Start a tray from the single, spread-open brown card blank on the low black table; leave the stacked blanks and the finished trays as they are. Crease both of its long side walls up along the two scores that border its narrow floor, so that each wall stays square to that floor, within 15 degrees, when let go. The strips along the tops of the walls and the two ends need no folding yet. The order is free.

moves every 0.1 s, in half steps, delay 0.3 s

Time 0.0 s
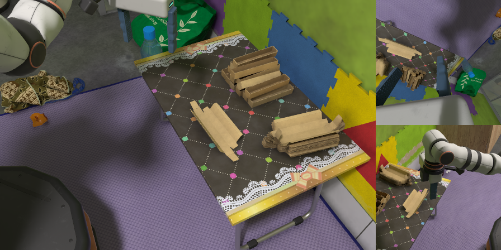C549 R467610410500600500407500536096e434577356

hold
R507510496500494500500
R520522492500486500500
R536532486501476501500
R546540479500468503500
R552544474499466501500
R555542471500466500500
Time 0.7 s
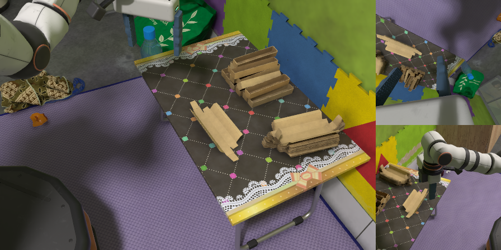C549 R470613409499600500404499529096e436578355

R554538467501464501500
R554534464501464501500
R555530463501466499500
R556528457500466500500
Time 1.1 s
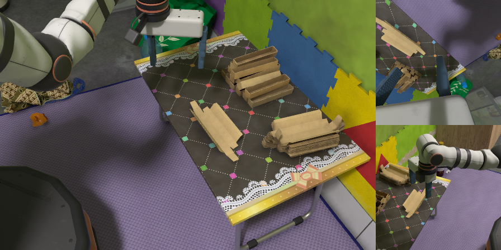C549 R482623403497600499400497502096e445580350

R556524454501464501500
R556522454501464501500
R549516458500470500500
R538510465500476500500
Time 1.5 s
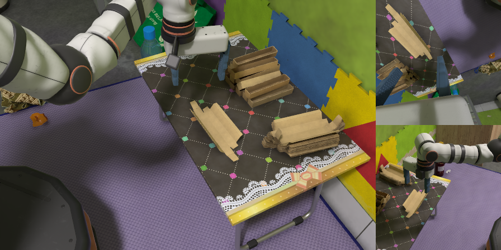C549 R495629394496600498403495474096e454580343

R525506477501484499500
R510504491
hold
hold
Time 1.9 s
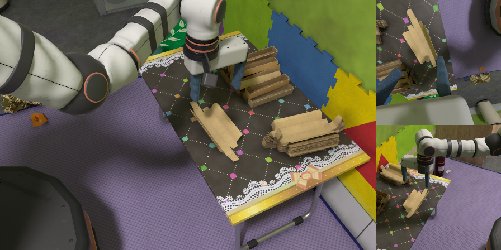C549 R505632386495600497412494454096e461579338

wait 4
R499502501
R499512501e501510501
R500528500e503526500
R500544500e501536501
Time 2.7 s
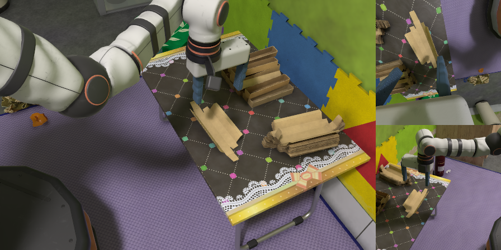C549 R505633385496600498412495453096e462580336

R500550500e501538501
R499546499e501538501
R500540500500500500500e503538500
R500530500e504538499
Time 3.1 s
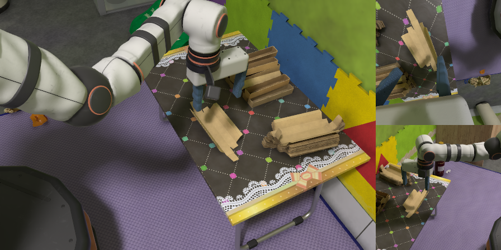C549 R505640386496600498412495453096e462584337

R500514500e504526499
hold
hold
hold
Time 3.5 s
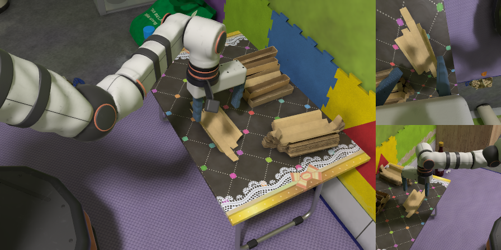C549 R505648385495600498412495453096e462593337

hold
R499524501498500504500
R500548500498500507500
R500556500497500506500
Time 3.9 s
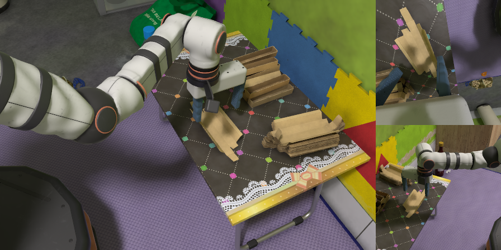C549 R505647385495600497412495453096e462594337

R500552500497500503488
R501536501
R503520503501500499478
R506508503
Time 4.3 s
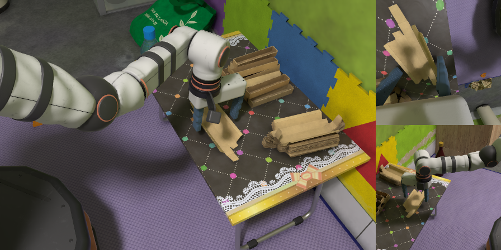C549 R505657385491599495412489453096e462592341

R506504503503500497488
R507506505502500496500
R506510503502500496490
R507510505505500493500
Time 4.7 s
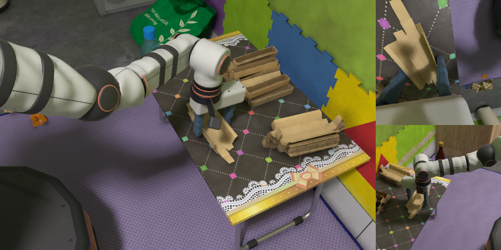C549 R506661386491599495412490453067e462590344

R511510506505500490490
R511508506503500492500
R511506506505500493490
R507506505503500494500
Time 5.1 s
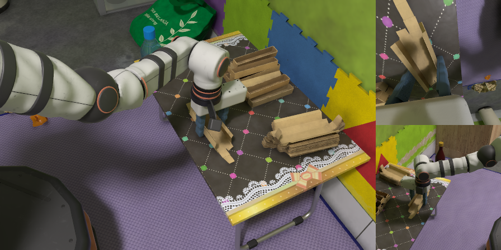C549 R508662387495600498412495453045e462590344

R504506502500500497494
R503502503
R503502503
R503502503
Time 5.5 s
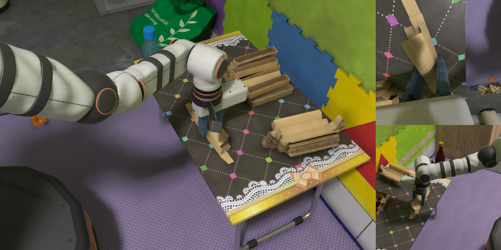C549 R509663387500600500412500452026e461591344

R503500503501500499523
R499500499
R493500495500500500500
R492500497
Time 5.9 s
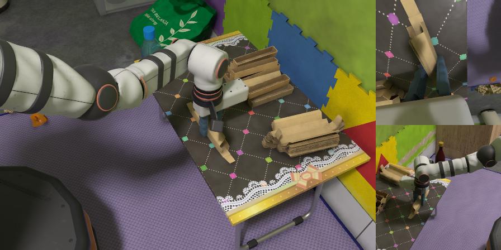C549 R510663388500600500412500452024e462590345

R492496497
R496492498499500501500
R500490500498500504500
hold
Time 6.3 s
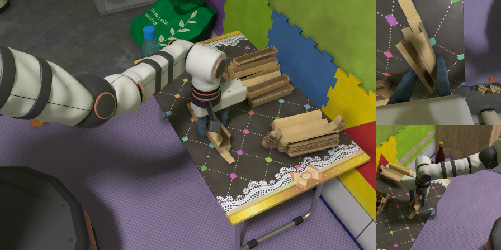C549 R509663387500600500412500452047e461592342

R500498500
hold
hold
R500502500500500500485
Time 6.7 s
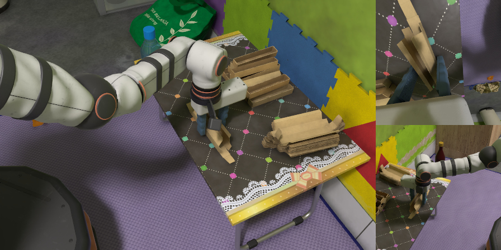C549 R508661387498600499412498452047e461592342

R499500501500500500476
R503500503
R506500503500500500482
R507500505
R506502503500500500495
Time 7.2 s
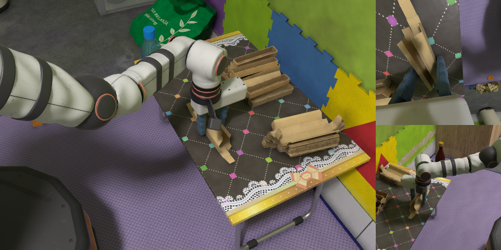C549 R508661387498600500412498452036e461592342

R507502505
R507502505
hold
R503502503499500499520
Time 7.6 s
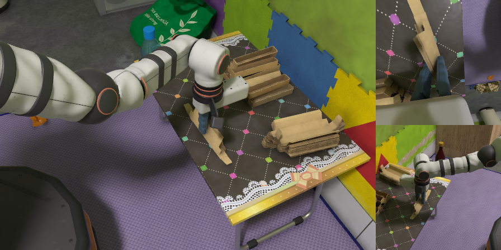C549 R509661388498600499412498452014e462591343

R497502500
R490502495501500499530
R486502491
R485502492
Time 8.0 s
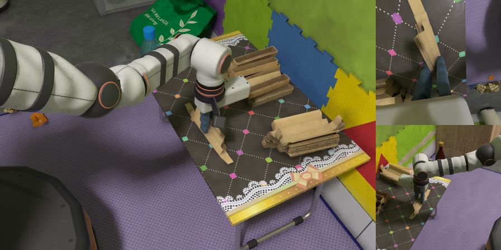C549 R510661388498600499412498453014e463589345

R490502495
hold
hold
hold
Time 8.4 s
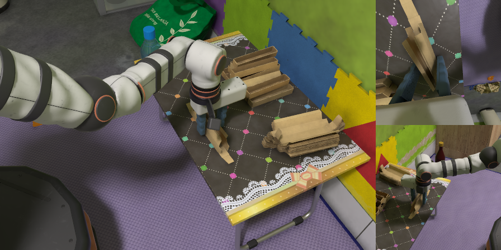C549 R508661387499600500412499452044e461593341

hold
R503502503505500493488
R504502504508500488479
R503502503505500490500
R506500503500500497490
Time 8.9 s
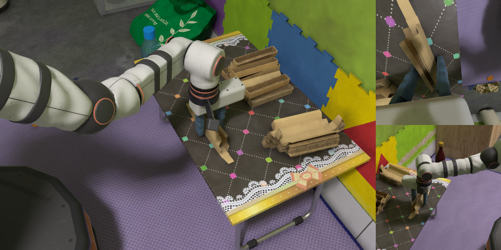C549 R507661386498600499412498452044e461593340

R507500505
R507502505500500500494
R506502503
R506502503
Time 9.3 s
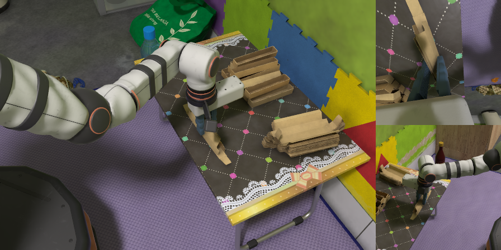C549 R508661387504600503412505453019e459595338

R506502503
R503502503500500500521
R497502500
R490500495501500499531
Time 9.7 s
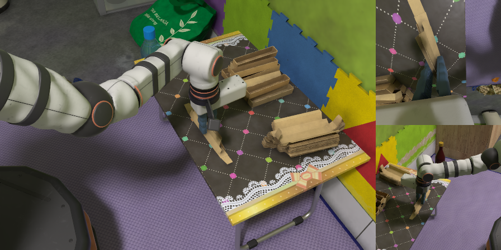C549 R510661388504600503412505453013e460594340

R485500492
R483502491
R489502494
R496502498
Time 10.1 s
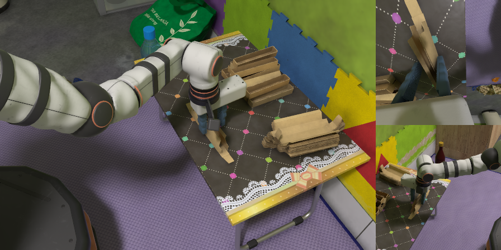C549 R509661388505600503412505453044e460595339

hold
hold
hold
hold
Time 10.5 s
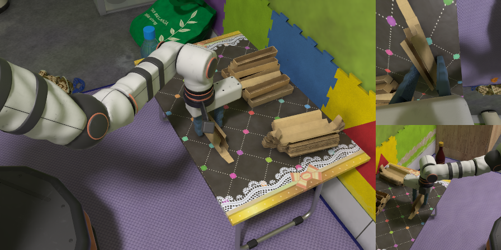C549 R507661386505600503412506453044e458597336

R496486498497500506522
R490466495494500508540
R483444494495500507540
R478428488498500504540
R477424486500500500515
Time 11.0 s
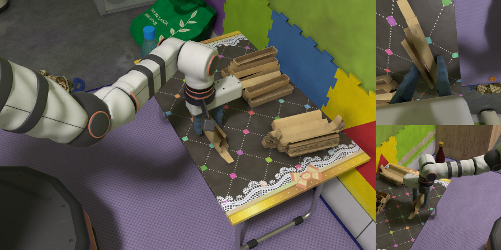C549 R506659386502600501412502452046e459596336

R478432488
R485462492
R494490497
hold
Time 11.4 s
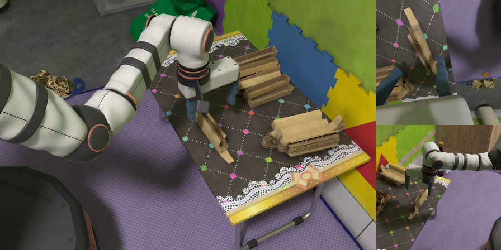C549 R502643384501600501412502453096e460598331

hold
hold
hold
hold
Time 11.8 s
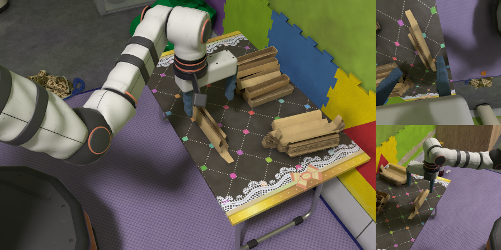C549 R501640383501600500412501452096e460598330

hold
hold
hold
hold
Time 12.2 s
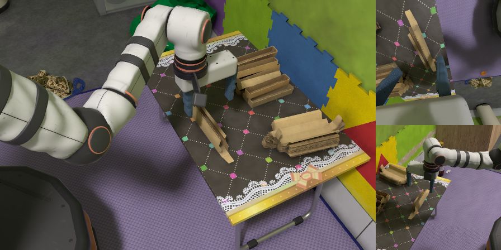C549 R501640383500600500412500452096e460598330

hold
hold
hold
hold
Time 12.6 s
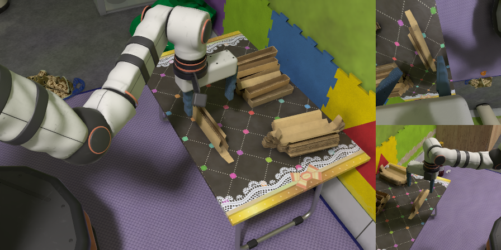C549 R501640383500600500412500452096e460598330

done
